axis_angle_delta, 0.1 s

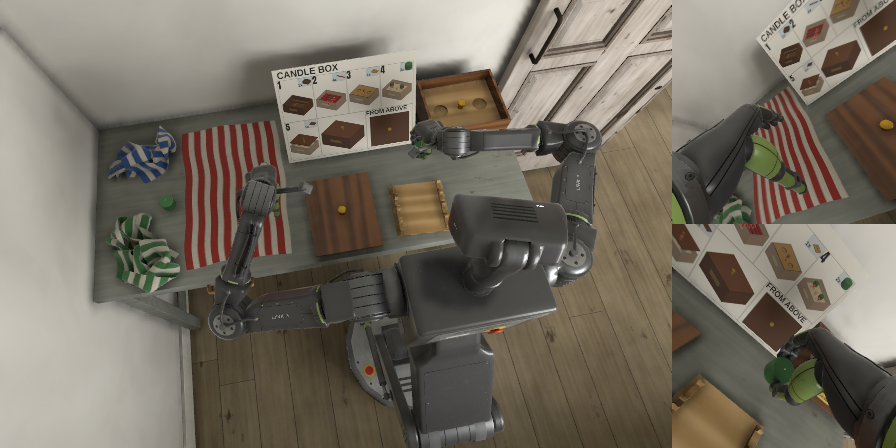R 490 -48 939, 3 0 -100, 99 15 3, 37, tips 15 19 124, 24 71 125, 7 72 125, -10 42 56, -22 42 51. L 371 392 1042, 0 0 -100, -100 0 0, 96, tips 15 12 123, 21 -106 124, 4 -106 125, -13 -107 122, -28 -104 102. Base. Camera -136 302 2052, 36 -5 -93, -18 -98 -2

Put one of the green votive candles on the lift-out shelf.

right position: 0.8 -3.5 0.9; rotation: -0.50 0.82 0.27 0.1; gripper: 2.2; thumb: 0.1 1.4 -0.3; index: -0.1 -0.9 -0.2; middle: 0.0 -0.7 -0.2; ring: 0.0 0.0 0.1; little: 0.1 0.0 0.0
left position: 0.0 0.0 0.0
base: 0.0 0.0 0.0
